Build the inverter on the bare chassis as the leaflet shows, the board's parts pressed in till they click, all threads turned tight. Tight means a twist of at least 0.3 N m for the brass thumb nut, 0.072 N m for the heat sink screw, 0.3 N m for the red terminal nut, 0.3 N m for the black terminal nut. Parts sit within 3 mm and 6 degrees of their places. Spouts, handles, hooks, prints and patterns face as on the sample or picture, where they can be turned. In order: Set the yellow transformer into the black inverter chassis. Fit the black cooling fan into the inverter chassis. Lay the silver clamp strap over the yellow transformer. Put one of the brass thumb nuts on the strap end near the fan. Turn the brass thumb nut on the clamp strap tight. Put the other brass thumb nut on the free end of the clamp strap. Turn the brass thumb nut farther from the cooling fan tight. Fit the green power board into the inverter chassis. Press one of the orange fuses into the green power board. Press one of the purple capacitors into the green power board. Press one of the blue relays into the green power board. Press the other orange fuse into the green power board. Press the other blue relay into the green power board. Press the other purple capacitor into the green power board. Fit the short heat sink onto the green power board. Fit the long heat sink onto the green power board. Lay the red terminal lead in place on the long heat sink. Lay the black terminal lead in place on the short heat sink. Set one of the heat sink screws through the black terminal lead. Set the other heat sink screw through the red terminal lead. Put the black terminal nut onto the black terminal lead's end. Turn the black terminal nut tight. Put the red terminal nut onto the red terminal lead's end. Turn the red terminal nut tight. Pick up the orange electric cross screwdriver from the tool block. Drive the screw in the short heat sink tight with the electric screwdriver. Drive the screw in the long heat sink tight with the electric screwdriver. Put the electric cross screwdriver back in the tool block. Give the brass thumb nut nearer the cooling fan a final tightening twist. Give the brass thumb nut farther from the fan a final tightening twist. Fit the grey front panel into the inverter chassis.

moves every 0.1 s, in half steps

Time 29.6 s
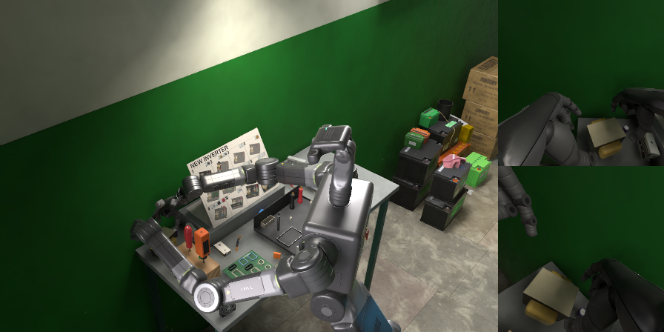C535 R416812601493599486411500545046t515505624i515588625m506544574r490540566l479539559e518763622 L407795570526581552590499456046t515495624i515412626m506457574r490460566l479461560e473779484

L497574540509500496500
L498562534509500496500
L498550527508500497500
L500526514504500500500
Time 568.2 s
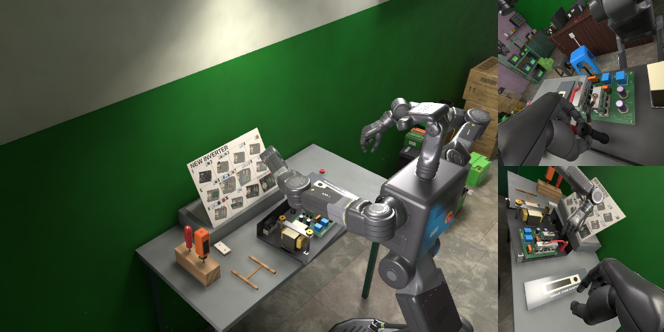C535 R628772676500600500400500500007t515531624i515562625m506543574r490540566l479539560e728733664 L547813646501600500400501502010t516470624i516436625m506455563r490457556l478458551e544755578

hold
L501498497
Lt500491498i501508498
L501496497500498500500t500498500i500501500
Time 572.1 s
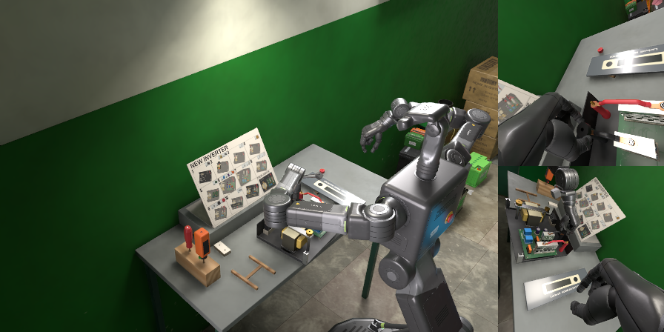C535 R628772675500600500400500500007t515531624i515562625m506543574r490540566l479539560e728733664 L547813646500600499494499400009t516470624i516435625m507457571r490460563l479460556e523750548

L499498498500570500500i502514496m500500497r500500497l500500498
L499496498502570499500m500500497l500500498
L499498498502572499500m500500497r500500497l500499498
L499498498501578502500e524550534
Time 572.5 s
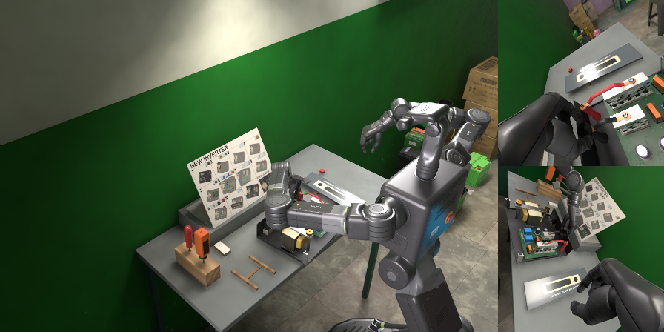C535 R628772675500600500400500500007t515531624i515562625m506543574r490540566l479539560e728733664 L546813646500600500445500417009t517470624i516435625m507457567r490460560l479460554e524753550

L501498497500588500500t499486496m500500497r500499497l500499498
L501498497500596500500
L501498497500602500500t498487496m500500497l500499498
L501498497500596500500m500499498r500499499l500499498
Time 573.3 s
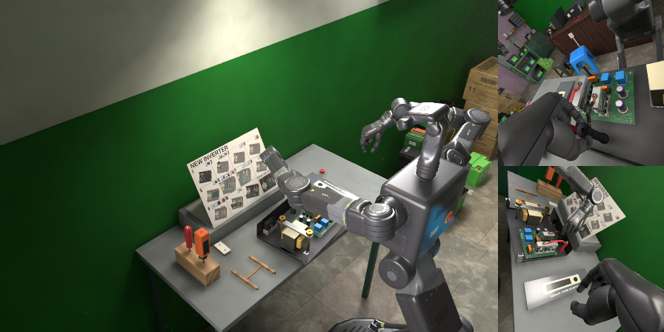C535 R629772676500600500400500500007t515531624i515562625m506543574r490540566l479539560e728733664 L547813646501600500400501503010t517470624i516435625m507455563r490458557l478458551e544755578

L500498496499502503500
hold
L501498497
Lt499492498i501509498r500499500
L501498497500498500500t500499500i500501500r500499500
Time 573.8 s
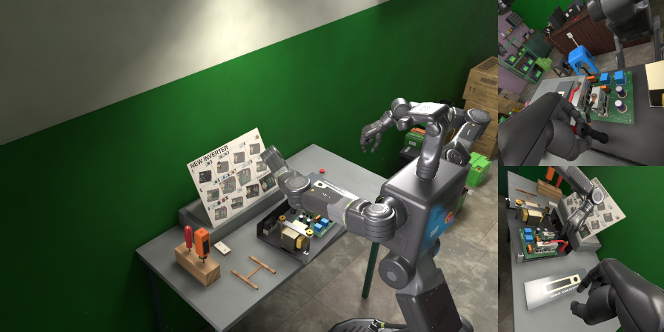C535 R628772676500600500400500500007t515531624i515562625m506543574r490540566l479539560e728733664 L547813646500600500400500503010t516470624i516435625m507455563r490458556l478458551e544755579

L501498497500494500500t500501500i500499500r500501500
L501498497500486500500t500501500i500499500r500501500
L499498498500470500500t500501500i500498500
L498498497500440500500t500502500i500497500e444510431
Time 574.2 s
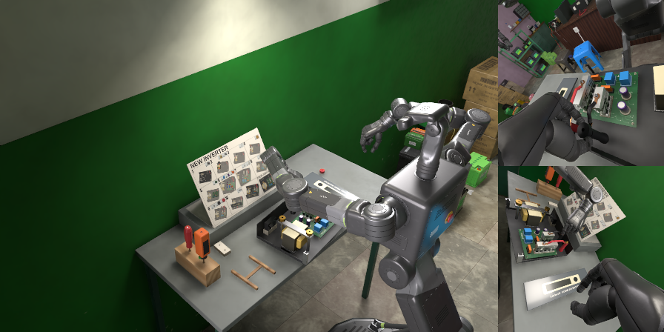C535 R629772676500600500400500500007t515531624i515562625m506543574r490540566l479539560e728733664 L547813646500600500400500491014t516473624i515433625m507455563r490458556l478458551e540756575

L500498496500416500500
L500498493502404499500i500499500
L500498496502404499500t500502500m500501504r500500503l500501503e449496414
L501498497502410499500t499502500m500502507r500501504
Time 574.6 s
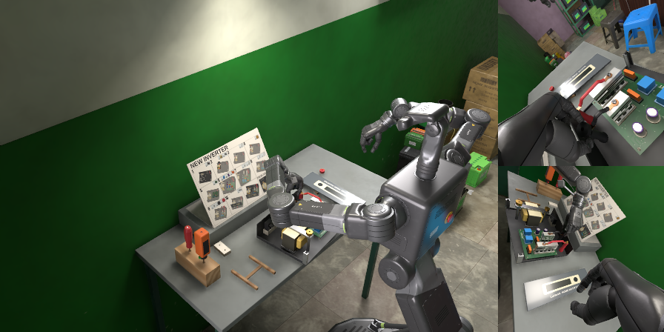C535 R628772675500600500400500500007t515531624i515562625m506543574r490540566l479539560e728733664 L546813646500600499427499432016t516475624i515431625m507455563r490458557l478458551e527757555

L502496499502420499500m500501508l501502506
L502496499502424499500m500500506r500501506
L502498496500426500500i500499500m500500502l500500503e490490478
L502498496500430500500m500500502r500500504l500500502e500522486
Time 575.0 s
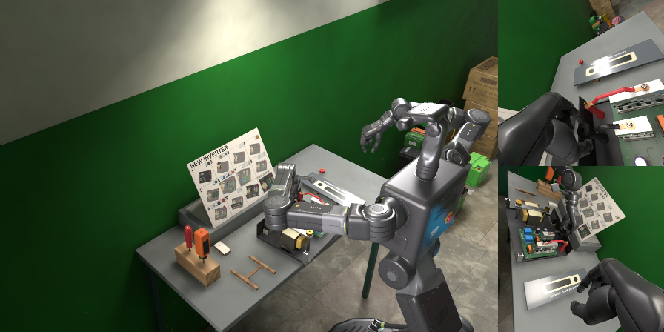C535 R629772676500600500400500500007t515531624i515562625m506543574r490540566l479539560e728733664 L547813646500600499475499403017t515476624i515431625m507456572r490460564l478460557e523753548

L498500497502436499500m499500502r500500502l500500502
L496498498502444499500l501501502
L497496499500464500500m500500502r500500501
L502498499m500500501
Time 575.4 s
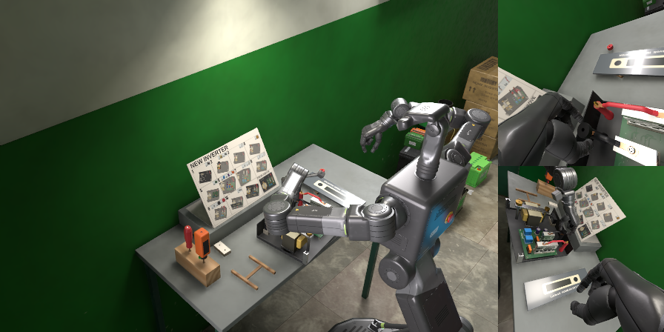C535 R628772675500600500400500500007t515531624i515562625m506543574r490540566l479539560e728733664 L547813646500600500514500401018t515476624i516430625m506457573r490460566l479461559e524757547

hold
hold
Lt500498500i500501500
Lt500495500i500504500
hold
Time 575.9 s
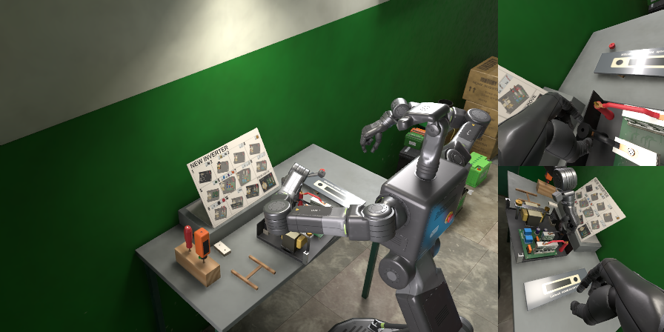C535 R628772676500600500400500500007t515531624i515562625m506543574r490540566l479539560e728733664 L547813646500600500515500401014t515473625i516432625m506457574r490460566l479461559e524757547

L501498497500502500500t500495500i500505500
L501498497500504500500t499500500i500505500
L499498498500508500500t500499500i499500500
L499498498500522500500t500493498i500506498m500500499r500500499
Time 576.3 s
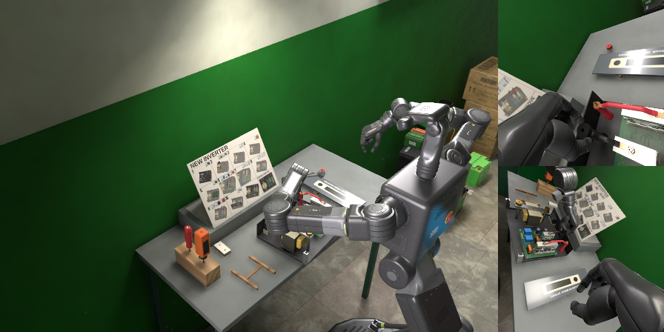C535 R628772676500600500400500500007t515531624i515562625m506543574r490540566l479539560e728733664 L547813646500600500512500401013t515473625i515434626m506457574r490460566l479461559e524757547

L498500497500540500500t501486496i501511496m500500497r500500497l500500497
L500498496500556500500t501483495i502515495l501500497
L499498498502566499500t501485496m500500497r500500497e500492507
L499498498502574499500t500486496m500500497r500500497l501499497
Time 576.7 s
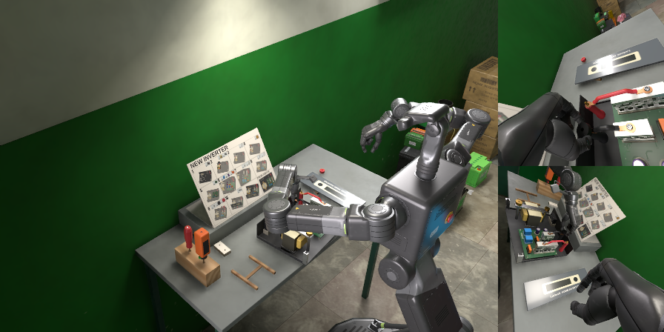C535 R628772675500600500400500500007t515531624i515562625m506543574r490540566l479539560e728733664 L547813646500600499467500405009t517470624i515435625m506457571r490460563l479461557e524756547

L501496497500576500500m500500497
L501498497500578500500t499486496m500500497r500500497l500500498
L501498497502584499500m500500497r500500497l500500498
L501498497502588499500
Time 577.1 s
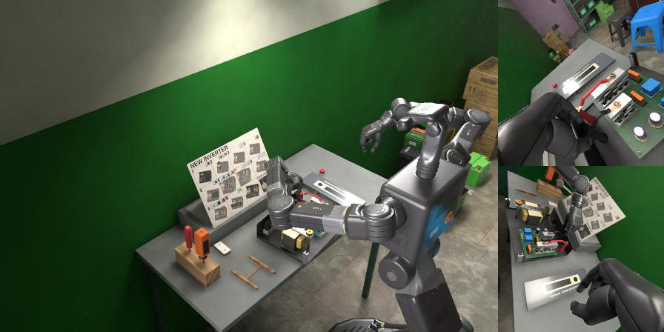C535 R628772676500600500400500500007t515531624i515562625m506543574r490540566l479539560e728733664 L547813646500600499420500440009t516470624i515435625m506456567r490460559l479460553e528759556

L501498497503590501500t499486496m500500497r500499497l500499498
L501496497501582502500
L501496497500566500500
L501498497500544500500t499486496m500499498r500499499l500499499
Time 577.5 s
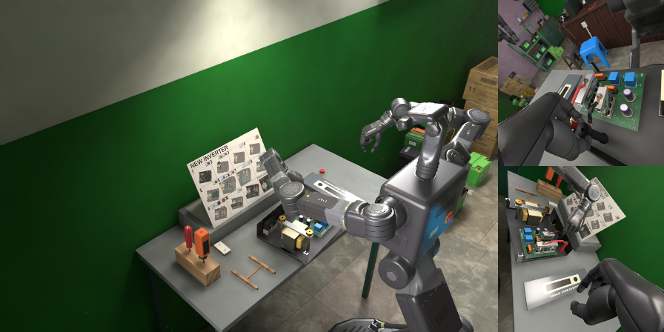C535 R628773676500600500400500500007t515531624i515562625m506543574r490540566l479539560e728733664 L547813646501600500401501490009t516470624i515435625m506456564r490459557l479459552e539758573

L501496497501522502500
hold
Lr499498499
hold
hold
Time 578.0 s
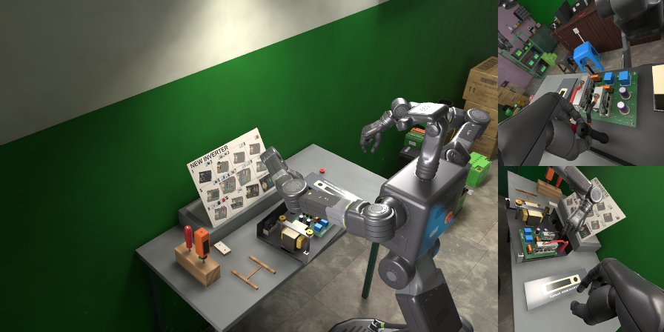C535 R628772676500600500400500500007t515531624i515562625m506543574r490540566l479539560e728733664 L547813646500600500400500496010t516470624i515435625m506455563r490457556l478458551e541757576

hold
hold
L499496498
hold
hold
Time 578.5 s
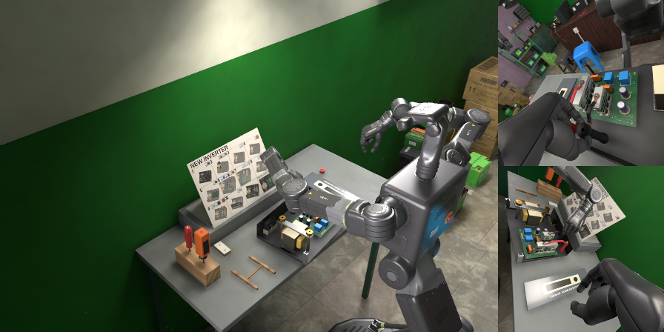C535 R629772676500600500400500500007t515531624i515562625m506543574r490540566l479539560e728733664 L547813646500600500400500496010t516470624i515435625m506455563r490457556l478458551e542757576

L499496498500498500500t499491498i502509498
L499496498500496500500t500499500i500502500
L499496498500490500500t500501500i500499500e491496489
L501496497500476500500t500502500i500499500e476500473
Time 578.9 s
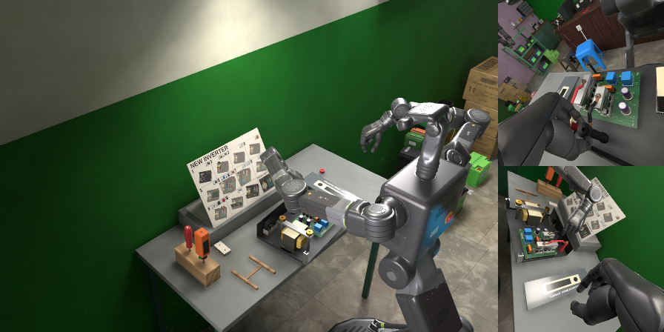C535 R629772676500600500400500500007t515531624i515562625m506543574r490540566l479539560e728733664 L547813646500600500401500490012t516472625i515433625m506455563r490457556l478458551e541757575

L500498496500446500500t500502500i500498500
L500500496500418500500t500502500i500498500
L498498494500404500500t500502500e441508405
L500498496502402499500t500503500m500500502r500501501l500501501
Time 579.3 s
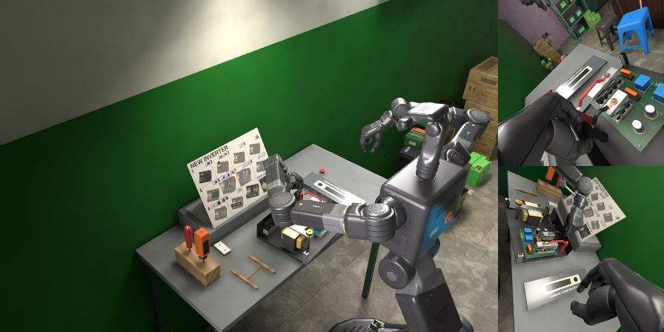C535 R628772675500600500400500500007t515531624i515562625m506543574r490540566l479539560e728733664 L546813646499600499423499436016t516474625i515431625m506455563r490457556l478458551e530759559

L501498497502410499500m500501506r500501502l501502503
L503498498502418499500r500502506l501503503
L503498498502424499500m500500506l501501505
L503498498502426499500m500500502r500501503e491498479
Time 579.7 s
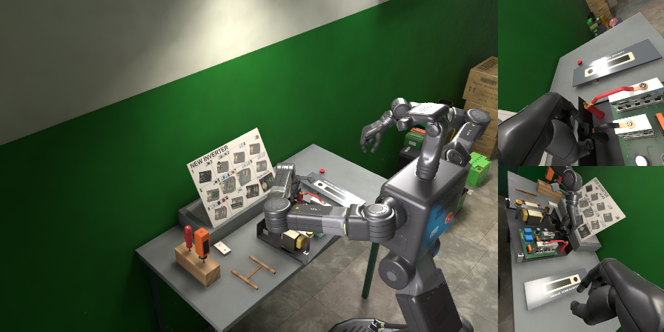C535 R629772676500600500400500500007t515531624i515562625m506543574r490540566l479539560e728733664 L547813646500600500473500404017t516476625i515431625m506456570r490459561l479461556e524755548

L501498497500426500500m500500502r500500502l500500502e504534488
L498498497500432500500i500499500m500500502r500500502l500500502e514554496
L497496499500442500500r500500502
L497498499500462500500m500500502r500500502
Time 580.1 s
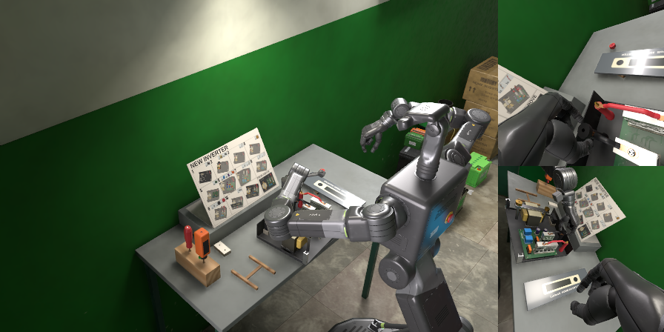C535 R628772675500600500400500500007t515531624i515562625m506543574r490540566l479539560e728733664 L547812646500600500515500401018t516476625i515430625m506457571r490459564l478461558e525763547

Lm500500502r500500502l501500502
Lm500500502r500500502
L501498497500500500500m500500502
hold
Lt500498500i500501500
Lt500494500i500505500
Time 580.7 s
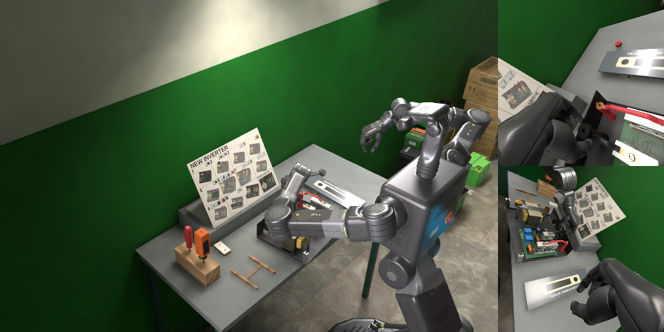C535 R628772675500600500400500500007t515531624i515562625m506543574r490540566l479539560e728733664 L546813646500600500522500402018t516476625i515430625m507457574r490459566l479461560e526763547

hold
Lt500498500i500505500
L501498497500502500500t500500499i500505500
Lt500498500i500501500
